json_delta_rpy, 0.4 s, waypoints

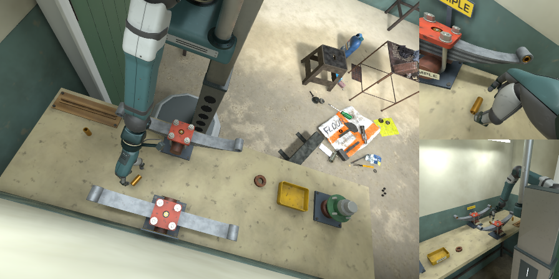R 88 610 68, -21 7 -98, 36 93 -1, 38, tips 15 10 124, 15 83 125, 6 43 74. Base. Camera -61 741 866, -9 -41 -91, -95 -24 21

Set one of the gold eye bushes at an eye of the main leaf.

{"arm": {"position": {"x": -2.9, "y": 7.4, "z": -38.8}, "rotation": {"roll": 0.6, "pitch": 0.0, "yaw": -0.1}, "thumb": {"thumb_x": 0.1, "thumb_y": 0.7, "thumb_z": 0.0}, "index": {"index_x": -0.3, "index_y": -0.5, "index_z": -0.1}, "middle": {"middle_x": -0.1, "middle_y": 0.0, "middle_z": -0.3}}}
